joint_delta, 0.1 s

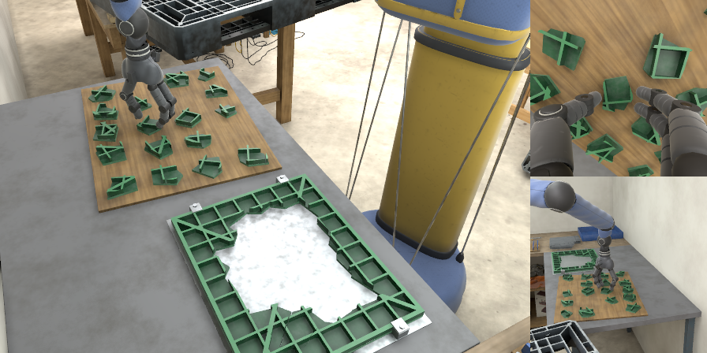R joints 84 68 -110 102 -65 -8 13, 643 -538 48, 0 0 -100, -34 94 0, 56, tips 0 -40 177, 15 38 178, -15 39 178. Torso joints 874. Base. Camera 1216 430 754, -55 -52 -65, -68 73 0

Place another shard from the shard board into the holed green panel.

R492498499496508496497501t500500500i500500500m500500500 B500500500
